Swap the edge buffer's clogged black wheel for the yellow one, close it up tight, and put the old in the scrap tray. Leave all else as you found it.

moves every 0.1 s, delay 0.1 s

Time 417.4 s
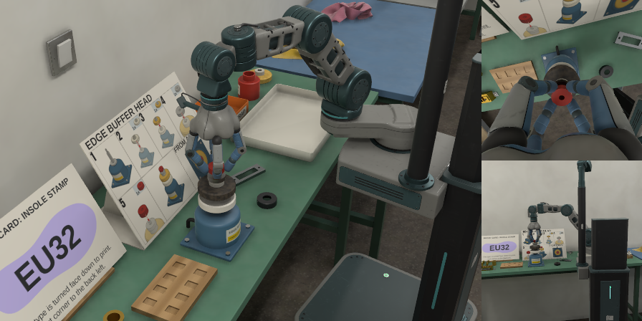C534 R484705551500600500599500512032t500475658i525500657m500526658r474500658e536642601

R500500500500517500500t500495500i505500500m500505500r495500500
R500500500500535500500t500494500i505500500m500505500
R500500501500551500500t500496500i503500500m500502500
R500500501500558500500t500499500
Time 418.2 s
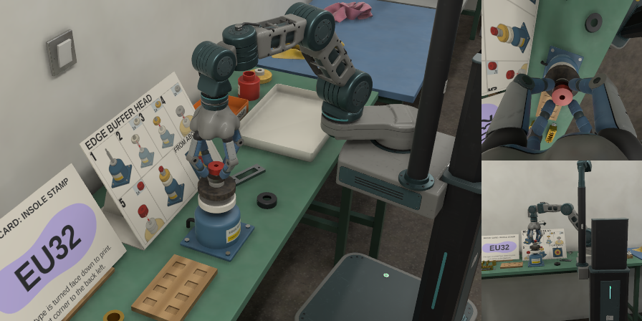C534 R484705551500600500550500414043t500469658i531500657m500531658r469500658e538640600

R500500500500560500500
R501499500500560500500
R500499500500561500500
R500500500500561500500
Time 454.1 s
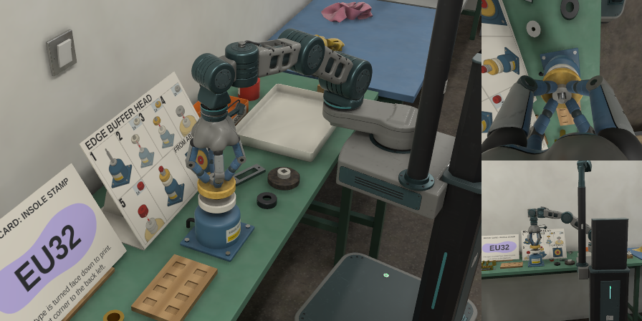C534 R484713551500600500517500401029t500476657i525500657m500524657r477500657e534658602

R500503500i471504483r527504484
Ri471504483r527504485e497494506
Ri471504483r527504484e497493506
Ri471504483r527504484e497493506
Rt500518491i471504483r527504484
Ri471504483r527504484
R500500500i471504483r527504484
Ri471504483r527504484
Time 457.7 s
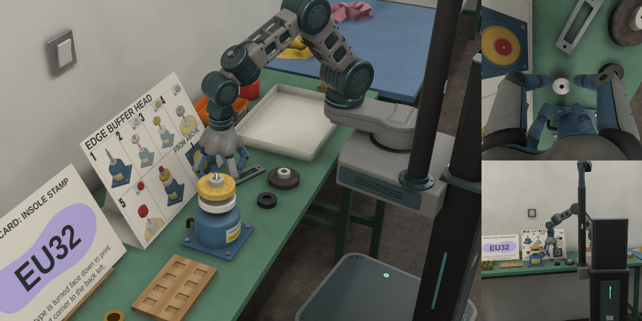C534 R486742590500600500545500411064t500459657i541500657m500541657r459500657e538641624

hold
R500500500
hold
Rt500502500i497500500m500497500r502500500
R500504500t500504500i496500500m500496500r504500500
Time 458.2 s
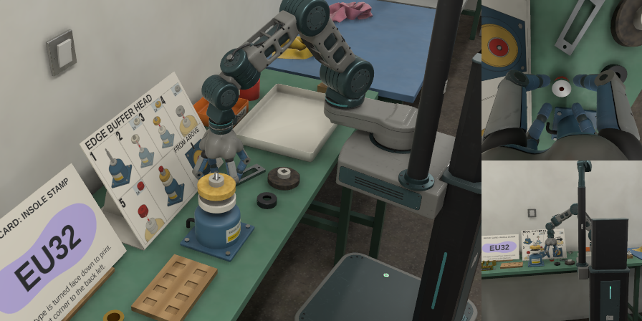C534 R486744590500600500545500411064t500459657i541500657m500541657r459500657e538641624

R500510500i496500500m500496500
R500515501t500503500i496500500m500496500r504500500
R500516501t500503501i496500501m500496501r504500501
R500512500t500503501i496500501m500496501
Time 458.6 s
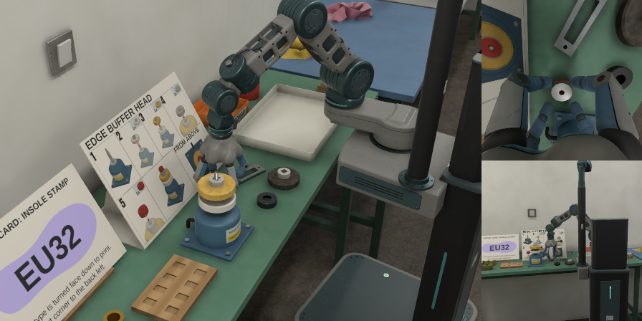C534 R486748591500600500545500411054t500463657i536500657m500536657r463500657e536643623

R500507500t500504500i496500500m500495500r504500500
R501503500t500505500i494500500m500494500r505500500
Rt500505500i494500500m500494500r506500500
R500500500t500505500i495500500m500495500r505500500
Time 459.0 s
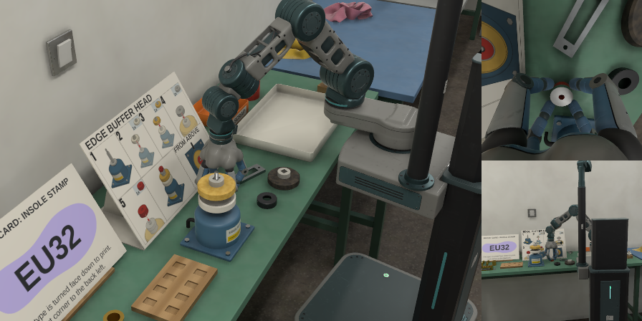C534 R486751591500600500545500411043t500468658i531500658m500530658r468500658e535644622

Rt500505500i494500500m500494500r505500500
Rt500505500i494500500m500497500r506500500
Rt500503499i496500498m500495498r505500498
Rt500508496i487500494m500486494r513500494
Rt500513493i479500489m500478489r521500489
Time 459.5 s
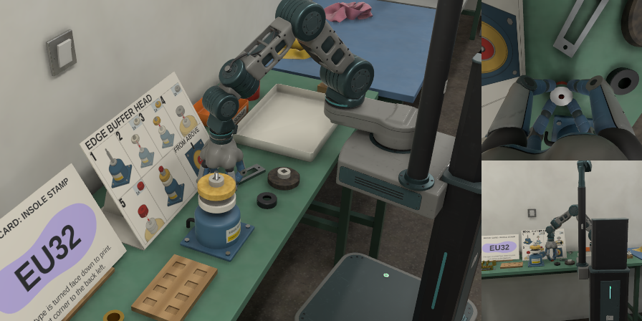C534 R486751591500600500545500411036t500472658i527500658m500527658r472500658e535644623

Rt500514493i477500488m500476488r523500488
Ri478500489r522500489
hold
hold
R500492500
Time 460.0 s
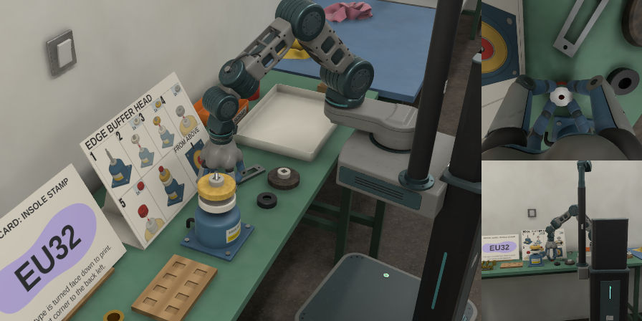C534 R486751591500600500545500411034t500474656i526500657m500526657r473500657e535644622

R500483500
R500471498
R500462496
R500455491
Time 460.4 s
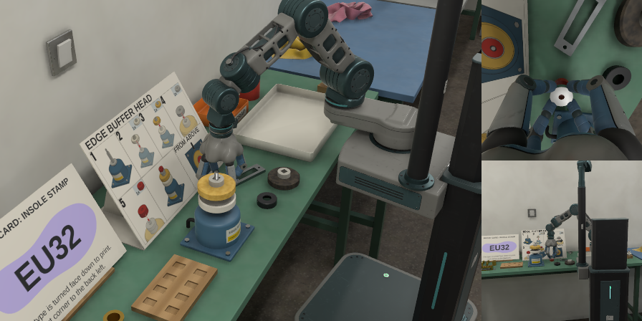C534 R486742590500600500545500411034t500474656i526500657m500526657r473500657e539640625

R500452487
R499453482
R499455477
R499458472
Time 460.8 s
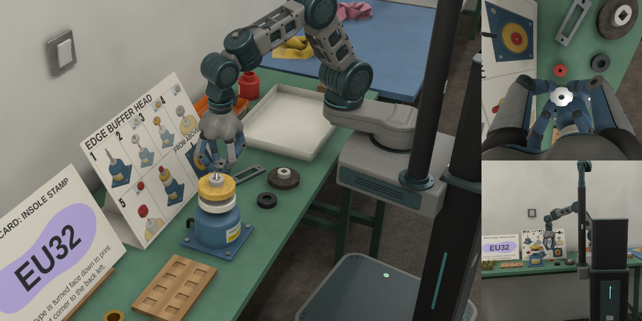C534 R486725585500600500545500411034t500474656i526500657m500526657r473500657e542637624

R499461467
R498466463
R498471459
R498478457
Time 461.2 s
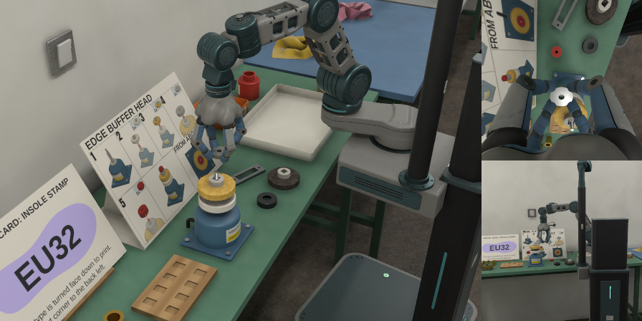C534 R485706570500600500545500411034t500474656i526500657m500526657r473500657e541637613

R499486458
R499498465
R499507476
R499510488
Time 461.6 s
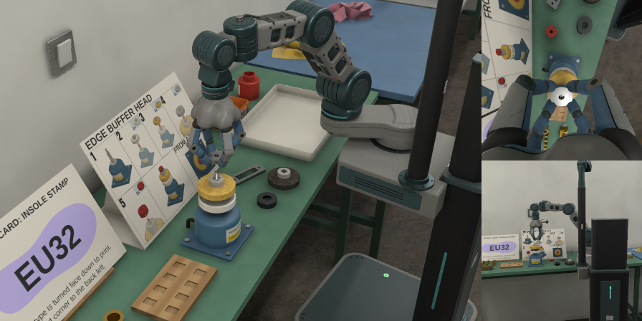C534 R484702555500600500545500411034t500474656i526500657m500526657r473500657e538641603

R500508496
hold
hold
hold
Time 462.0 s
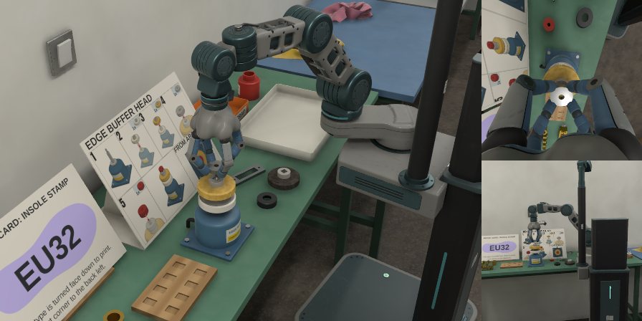C534 R484705551500600500545500411034t500474656i526500657m500526657r473500657e537642600

R500501500
R500503500
R500505500
R500505500
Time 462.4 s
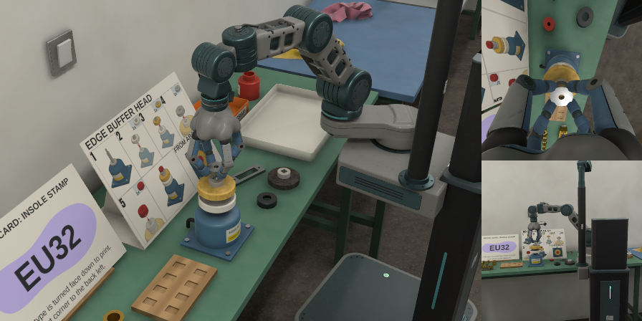C534 R484706551500600500545500411034t500474656i526500657m500526657r473500657e537642600

R500505500
R500505500
R500505501
R500505501
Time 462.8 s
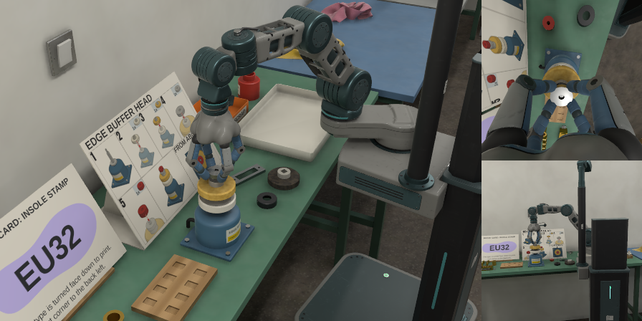C534 R484708551500600500545500411034t500474656i526500657m500526657r473500657e537642601

R500505500
R501505500
R501505500
R500504500
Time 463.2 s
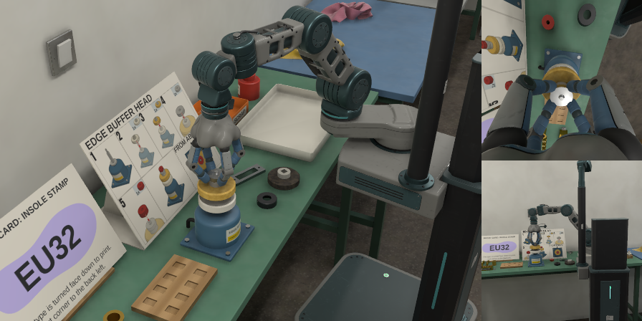C534 R484711551500600500545500411034t500474656i526500657m500526657r473500657e537643601

R500503500
hold
Rt500512495i478501489m500476488r522501489
R500502500
hold
R500500500
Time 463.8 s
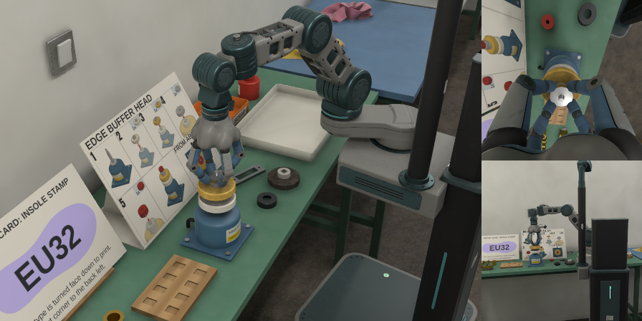C534 R484711551500600500545500411034t500473656i526500657m500526657r473500657e536643601

hold
R500500500
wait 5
R500501500t500509497i484501493m500483492r516501493
R500502500t500503499i495500498m500495498r505500498
Rt500499500i501500500m500501500r499500500
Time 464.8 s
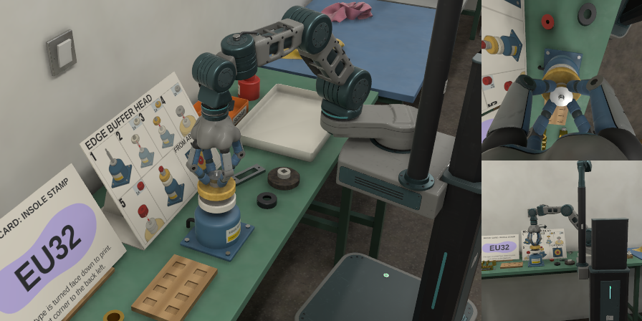C534 R484711551500600500545500411035t500473657i526500657m500526657r473500657e536643601

R500501500t500497500i503500500m500503500r497500500
R500494500t500495500i506500500m500506500r495500500
R500485501t500488500i513500500m500513500r489500500
R500477502t500491500i510500500m500510500
R500473505r494500500
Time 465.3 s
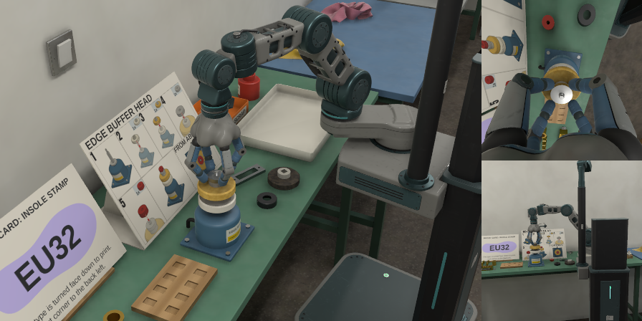C534 R484707551500600500545500411054t500463657i536500658m500536658r464500657e537642601

R501476517
R501482530
R502495542
R502508547
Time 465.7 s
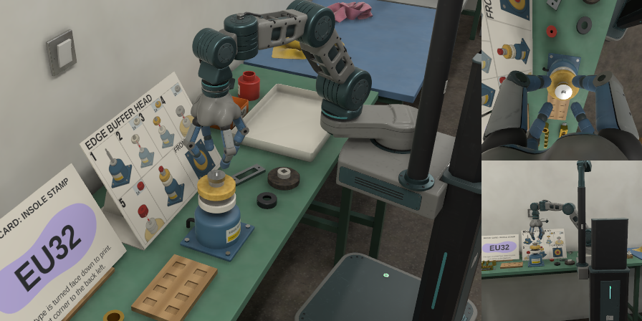C534 R485698560500600500545500411060t500461657i539500657m500539658r461500657e540638609

R502520547
R502529543
R502537535
R501541529
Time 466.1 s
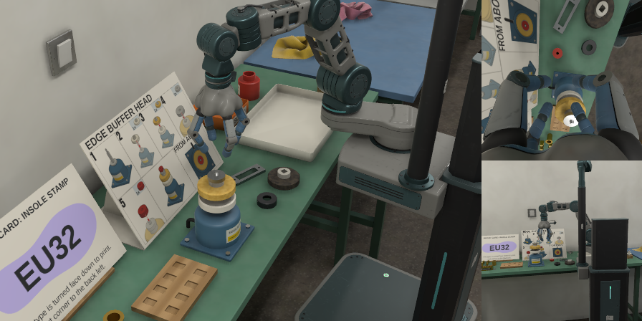C534 R485707577500600500545500411060t500461657i539500657m500539658r461500657e543635620

R501546523
R501548518
R501548513
R501547509
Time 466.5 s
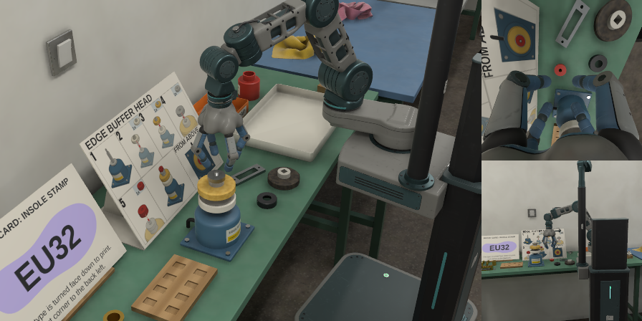C534 R486728588501600500545500411060t500461657i539500657m500539658r461500657e541637625

R500540505
R500530503
R500519501
R501510500
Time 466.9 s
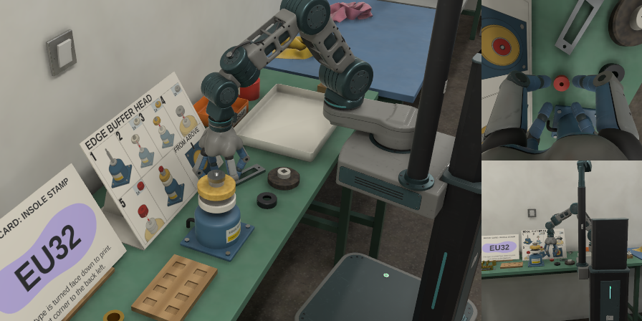C534 R486743590501600500545500411060t500461657i539500657m500539658r461500657e538640623

R500504500
hold
hold
hold
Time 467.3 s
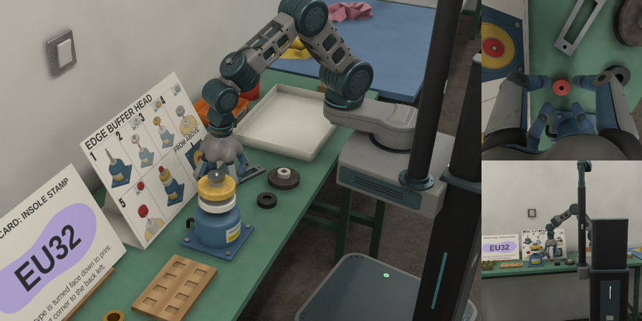C534 R486746590500600500545500411060t500461657i539500657m500539658r461500657e537641623

R500506501t500504501i495500500m500495500r505500500
R500513502
R500517502t500504500i495500500m500495500r505500500
R500517501t500506500i495500500m500495500r505500500
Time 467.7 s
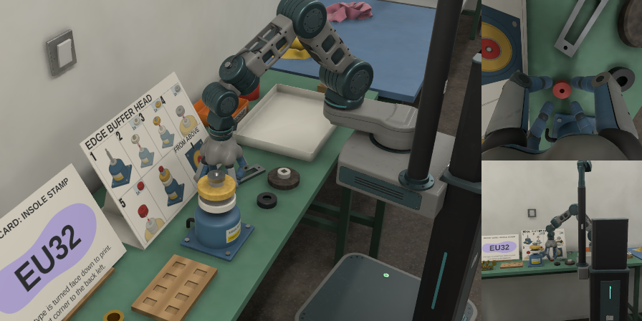C534 R486750591500600500545500411052t500464658i535500657m500535658r465500657e536642623

R500512500t500506500i495500500m500495500r505500500
R501507500t500505500i495500500m500495500r505500500
Rt500506500i495500500m500495500r505500500
Rt500506500i495500500m500495500r505500500
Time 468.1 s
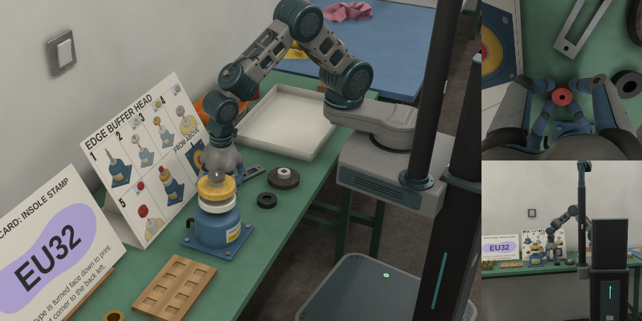C534 R486754591500600500545500411038t500472658i529500657m500529658r471500657e534644621

R500500500t500505500i495500500m500495500r505500500
Rt500506500i495500500m500495500r505500500
Rt500501500i499500500m500499500r501500500
Rt500508496i489500495m500488495r511500495
Rt500515492i478500489m500476488r522500489
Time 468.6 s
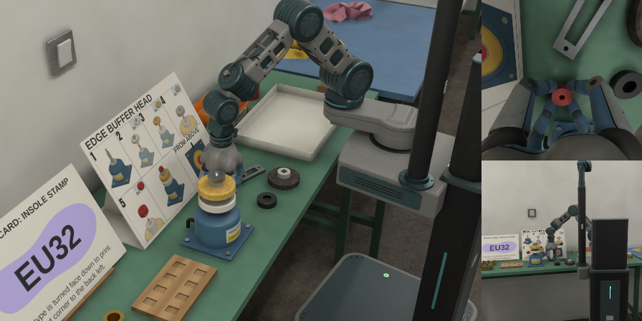C534 R486754591500600500545500411032t500476659i526500658m500527658r474500658e534644621

Rt500521489i471500483m500469482r530500483
Rt500519490
Ri472500484r528500484
hold
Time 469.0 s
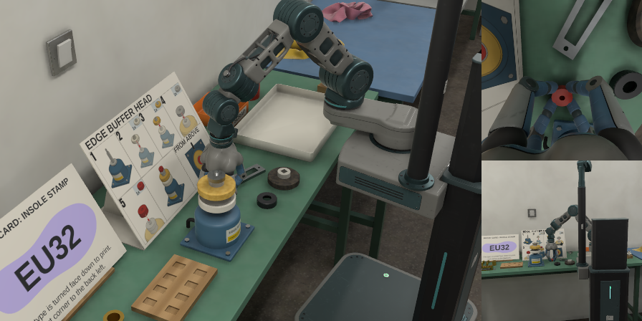C534 R486754591500600500545500411029t500477657i524500657m500525657r476500657e534644621

R500499500
R500492500
R499483500500499500500
R497472499500492500500
R495463498500485500500
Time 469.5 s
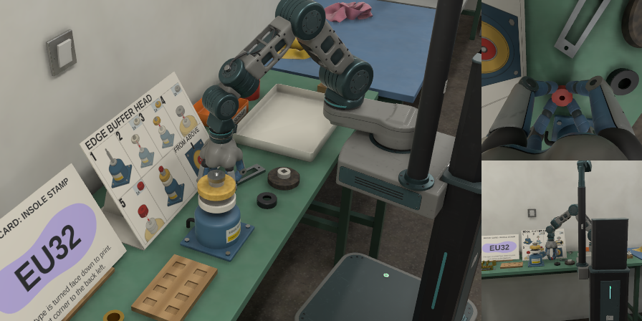C534 R486747591500600500549500413029t500477657i524500657m500525657r476500657e536642623

R491458495500480500500
R488458492500478500500
R486459487500477500500
R486460484500477500500
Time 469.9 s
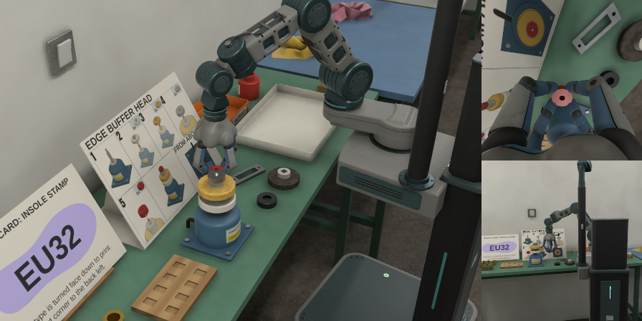C534 R482732588500600500571500429029t500477657i524500657m500525657r476500657e539639624

R488461480500477500500
R489462476500477500500
R493465472501477500500
R496468469501477500500
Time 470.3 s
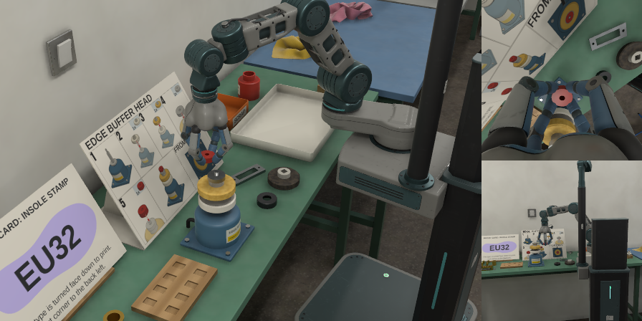C534 R477715579500600499590500457029t500477657i524500657m500525657r476500657e537639620

R501471465500477500500
R506474463500477500500
R512480461500477500500
R515486461500479500500e498508478
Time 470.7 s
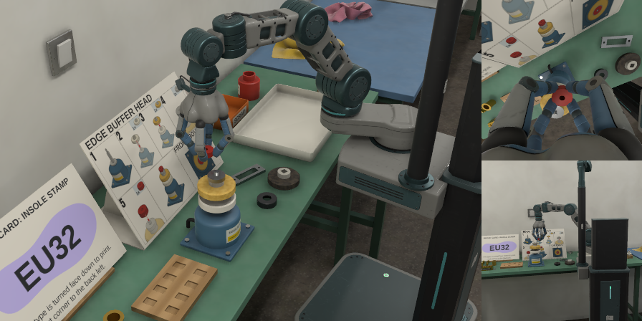C534 R478703565500600500600500490029t500477657i524500657m500525657r476500657e535641610

R515495468500484500500e497509484
R513503477500489500500e500507489
R509507488e501505496
R505507495e498504501
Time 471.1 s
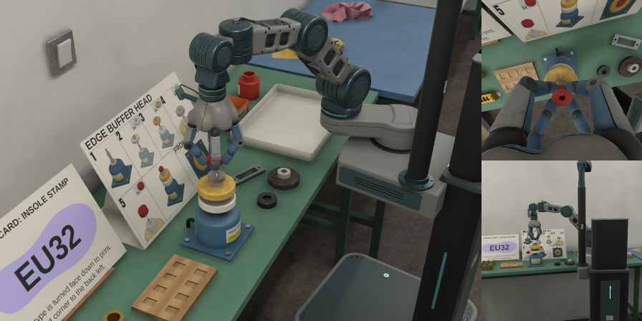C534 R484701552500600500599500512029t500477657i524500657m500525657r476500657e535645602

R501505500500500500500
hold
hold
hold
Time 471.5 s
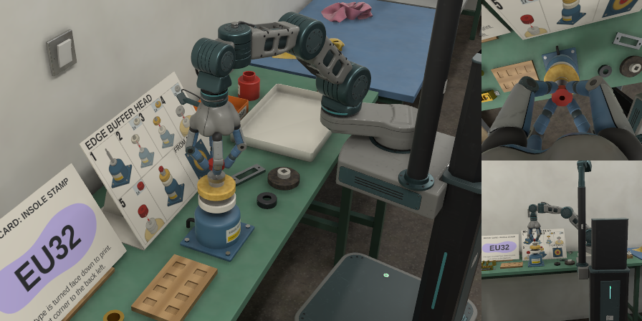C534 R484703551500600500599500512029t500477657i524500657m500525657r476500657e534647603

R500502500
R500504500
R500504500
R500504501
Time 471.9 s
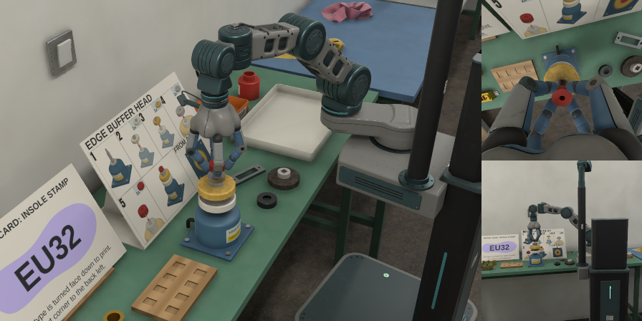C534 R484704551500600500599500512029t500477657i524500657m500525657r476500657e533648603

R500504500
hold
R501502500
hold
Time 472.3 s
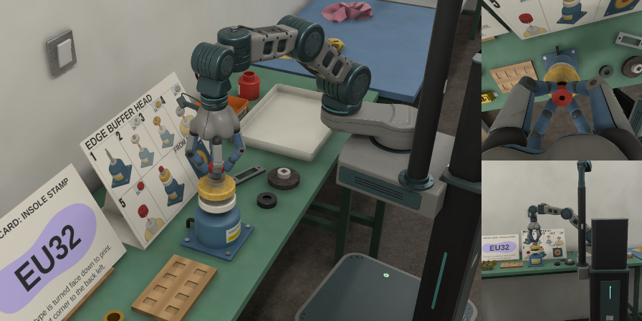C534 R484705551500600500599500512029t500477657i524500657m500525657r476500657e533649603

hold
R501500500500507500500
R501500500500515500500
R501500500500526500500e507491496
R500500500500536500500e509487494
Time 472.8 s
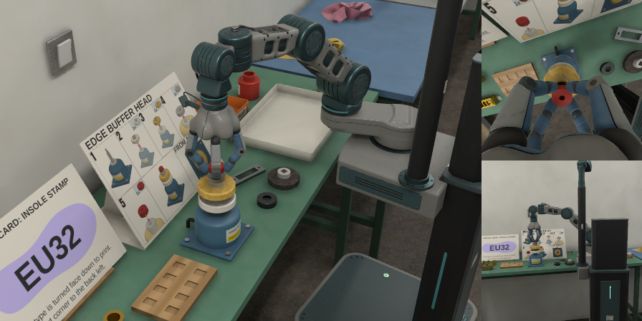C534 R484705551500600500600500497029t500477657i524500657m500525657r476500657e534647603

R500500500500548500500e505490496
R500500500500557500500
R500500500500560500500
R500500500500560500500e502495498
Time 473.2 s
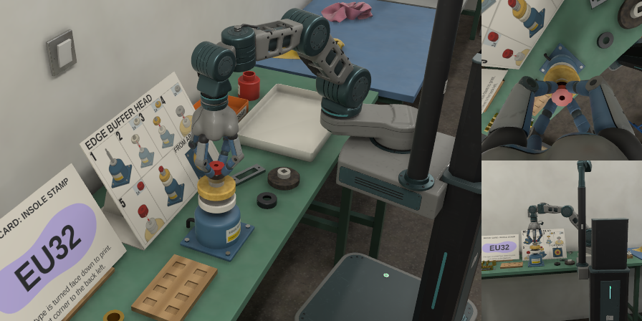C534 R484705552500600500572500431029t500477657i524500657m500525657r476500657e536644602

R500500500500561500500
R500500500500561500500
R500500500500560500500
R500500500500560499500
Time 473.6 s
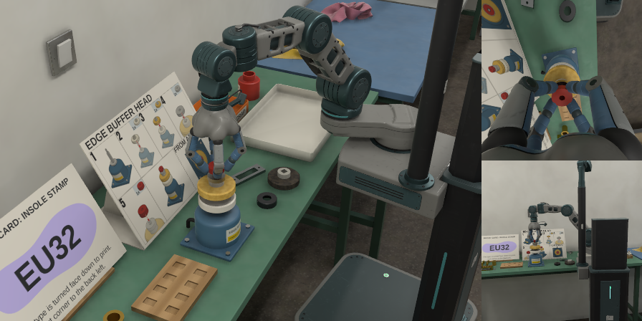C534 R484705552500600500503500400029t500477657i524500657m500525657r476500657e537643601

R500500500500561499500
R500500500500561500500
R501500500500560500500
R500500500500560500500
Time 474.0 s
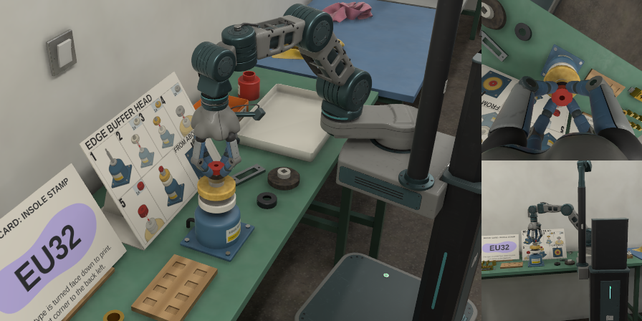C534 R484705551500600500417500444029t500477657i524500657m500525657r476500657e538641600

R500500500500560500500
R500500500500560500500
R500500500500560500500
R500500500500560500500
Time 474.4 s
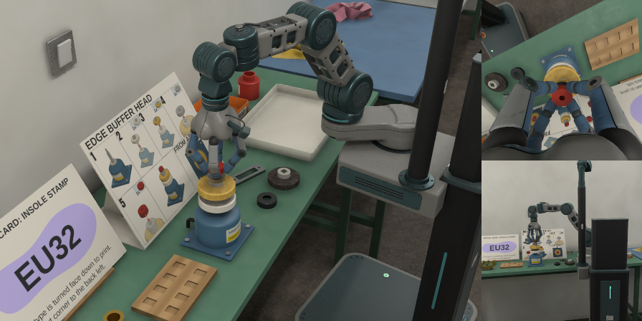C534 R484705551500600500402500518029t500477657i524500657m500525657r476500657e539640599

R500500500500560500500
R500500500499561500500
R500500500499561500500
R500500501500560500500
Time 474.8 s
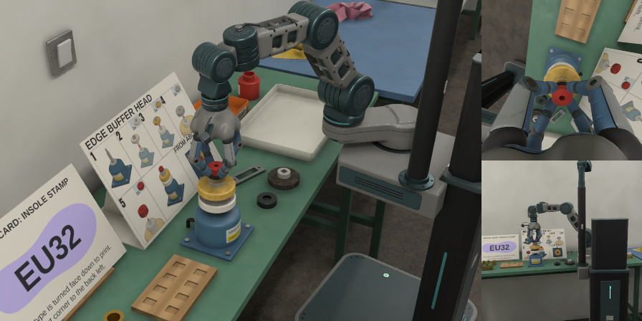C534 R484705551500600500463500593029t500477657i524500657m500525657r476500657e540638597

R500500500500558500500
R501500500500553500500
R501500500500533500500
R501500500500512500500
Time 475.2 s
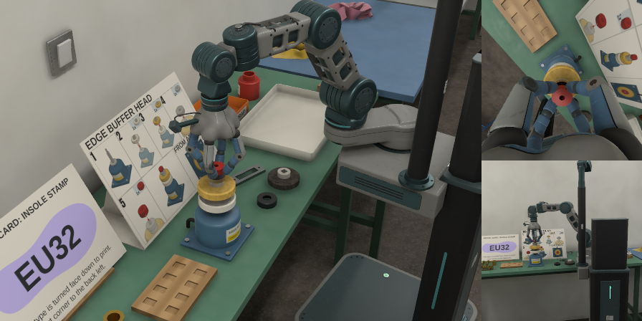C534 R484706551500600500541500591029t500477657i524500657m500525657r476500657e541637596

hold
hold
Rt500514494i479501489m500477488r522501489
R501500501500498500500t500505498i493500497m500492497r508500497
R501500501500492500500t500499500i501500500m500501500r499500500
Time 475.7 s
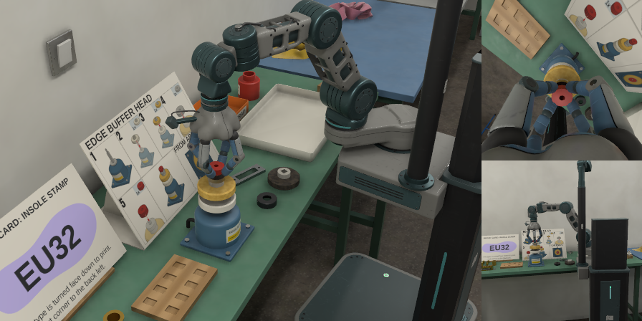C534 R484706551500600500545500589029t500477657i524500657m500525657r476500657e541637596

R501500501500482500500t500497500i503500500m500503500r497500500
R501501501500464500500t500496500i504500500m500505500r495500500
R500500501500448500500t500494500i506500500m500506500r494500500
R500499500500441500500t500494500i505500500m500503500r496500500
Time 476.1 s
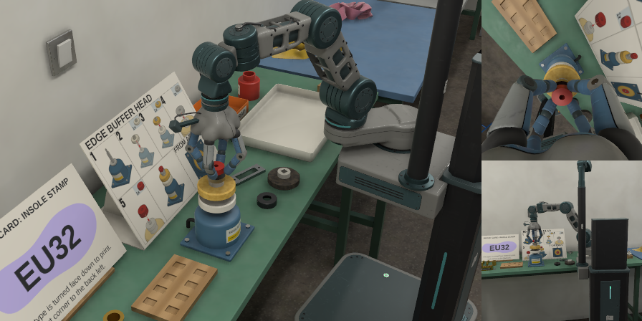C534 R484706551500600500518500598036t500473658i528500657m500528657r473500657e541637596

R500499500500440500500t500497500i502500500
R500500500500440500500
R500500500500440500500t500501500
R500500501500439500500
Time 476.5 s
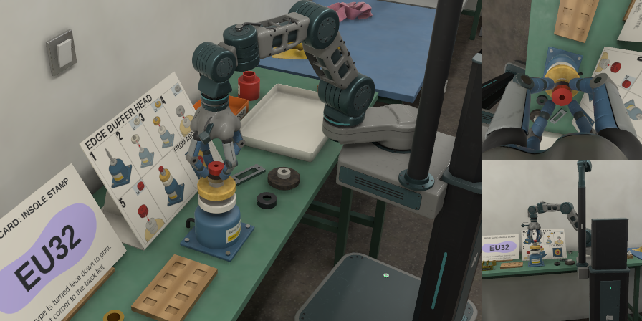C534 R484705551500600500436500577045t500468658i532500657m500531657r469500657e540638598

R500500500500439500500
R500500500500440500500
R500500500500440500500
R500500500500440500500
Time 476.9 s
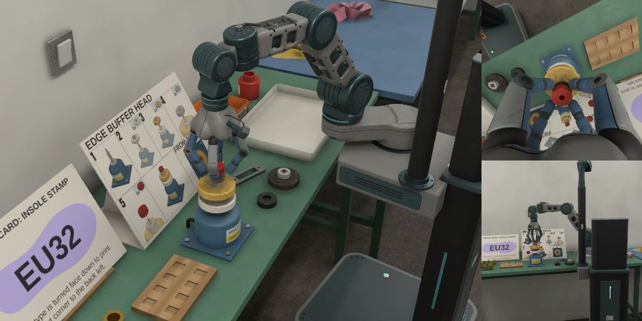C534 R484706551500600500400500498044t500469658i532500657m500531657r469500657e539639599

R500499500500440500500
R500499500500440500500e496506504
R500500500500440500500
R500500501500440500500
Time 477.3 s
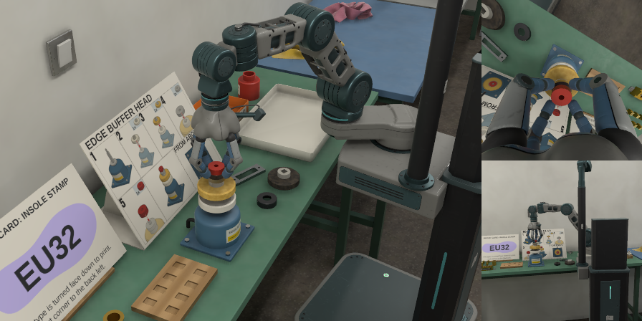C534 R484705551500600500448500414044t500469658i532500657m500531657r469500657e537642601

R501500500500440500500
R501500500500439500500
R500500500500439500500e498503500
R499500500500440500500
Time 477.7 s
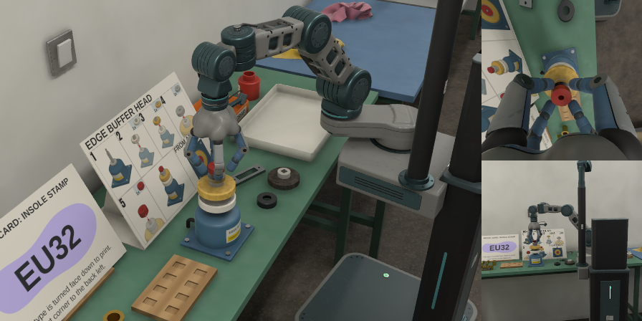C534 R484705551500600500535500406044t500469658i532500657m500531657r469500657e536644602

R500500500500440501500e500503501
R500499501500440501500
R501499501500440500500
R500500500500440500500e497507503
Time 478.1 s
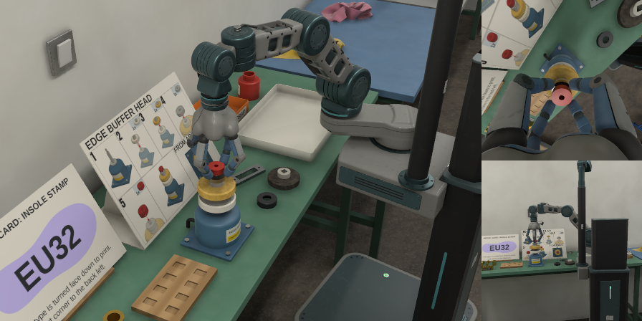C534 R484705552500600500595500468044t500469658i532500657m500531657r469500657e535646602

R500500499500444500500
R501500500500465500500
hold
hold
